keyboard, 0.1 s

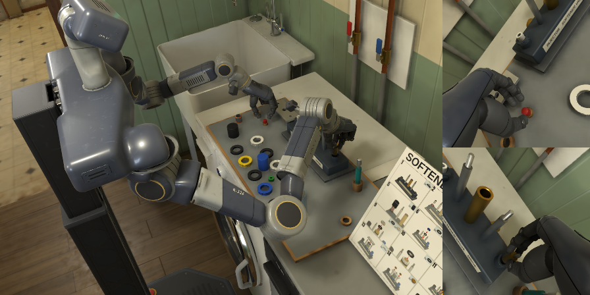R 215 874 989, 1 100 -1, 69 0 73, 8, tips 15 34 124, 24 57 125, 7 57 126, -10 43 56, -22 42 51. L 18 932 1268, 0 100 0, -100 0 6, 21, tips 15 -29 125, 24 -65 126, 6 -65 125, -10 -40 66, -22 -39 60. Base. Camera 1839, -9 64 76, 99 15 0

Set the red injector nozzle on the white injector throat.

R> f2 x8
